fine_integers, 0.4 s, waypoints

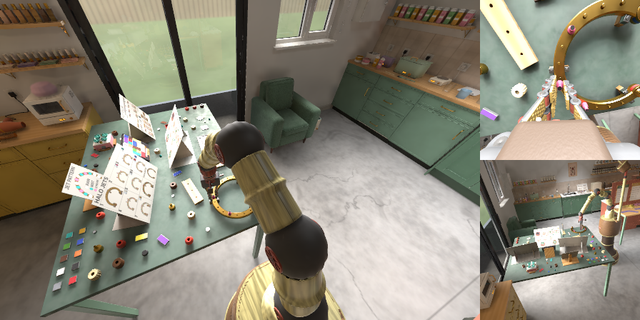R 605 74 106, 1 0 -100, -22 -98 0, 14. Base. Camera 54 161 950, 64 -29 -72, -41 -91 0
60547,7372,10559,31214,-3437,125,1427,0,0,0

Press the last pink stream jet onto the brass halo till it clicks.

60458,7313,10304,31206,-3436,161,33,-15,-2,0
